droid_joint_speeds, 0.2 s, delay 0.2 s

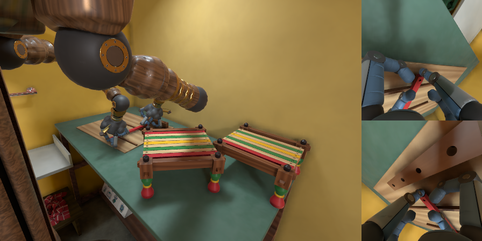R joints 6 68 -88 66 83 -56 -129, 748 240 29, 5 50 -86, -99 -6 -9, 17, tips 0 -3 180, 34 0 132, 0 34 132, -34 0 132. L joints 37 90 -127 131 66 -93 73, 447 267 28, 4 50 -86, -90 40 19, 18, tips 0 3 180, 34 0 132, 0 -34 132, -34 0 132. Torso joints 309. Base. Camera -127 -552 517, 80 47 -37, 52 -85 3

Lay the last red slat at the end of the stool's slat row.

[0.02, 0.06, 0.03, 0.07, 0.01, -0.09, 0.07, 0.99, 0.000, 0.007, -0.005, 0.000, 0.000, 0.000, 0.000, 0.000, 0.000, 0.000, 0.000, 0.000, 0.02, 0.07, 0.09, 0.08, 0.07, -0.05, -0.01, 0.99, 0.000, -0.007, -0.001, 0.000, 0.000, 0.000, 0.000, 0.000, 0.000, 0.000, 0.000, 0.000, 0.001, 0.000, 0.000, 0.00]
